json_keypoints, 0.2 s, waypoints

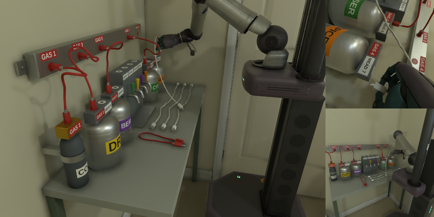R 624 -309 236, 83 -39 -40, 43 90 2, 4, tips 17 33 106, 18 59 108, 6 46 62, -10 44 55, -22 42 50. Base. Camera 250 1084 508, 22 -88 -41, -97 -24 0
{"arm": {"points": [524.3, -262.6, 284.0, 619.1, -319.6, 236.0, 629.2, -298.2, 236.3], "thumb": [17.0, 33.5, 106.2], "index": [18.2, 58.5, 108.2], "middle": [6.0, 45.6, 61.5], "ring": [-10.1, 43.6, 55.0], "little": [-22.3, 42.0, 49.9]}, "base": [0.0, 0.0, 0.000]}

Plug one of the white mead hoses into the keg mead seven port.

{"arm": {"points": [522.7, -261.5, 282.1, 618.7, -317.3, 235.7, 627.0, -299.1, 235.3], "thumb": [18.6, 43.0, 101.0], "index": [20.4, 47.2, 102.3], "middle": [6.0, 45.6, 61.4], "ring": [-10.2, 43.7, 54.9], "little": [-22.0, 42.1, 49.8]}, "base": [0.1, 0.0, 0.000]}
